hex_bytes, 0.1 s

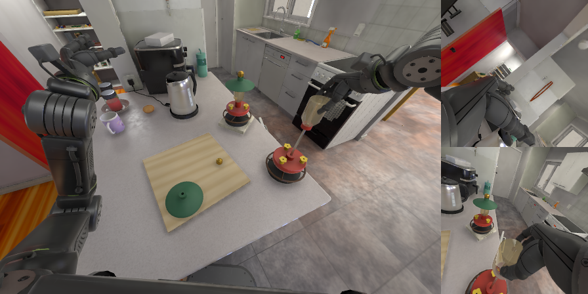R 278 226 370, -32 94 14, 22 -7 97, 31, tips 13 10 105, 14 70 106, 5 38 52, -8 36 47, -18 35 43. L -266 89 394, 43 -17 89, 90 12 -41, 81, tips 13 10 103, 18 -89 104, 3 -89 105, -11 -90 102, -24 -88 86. Base. Camera 1485, 0 74 67, 100 1 0

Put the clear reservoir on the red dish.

7A37F38FB800800800CDB800800800800800800800800800800800800800800800800800800800800800000800800800800800800800800800800800800800800800800800800
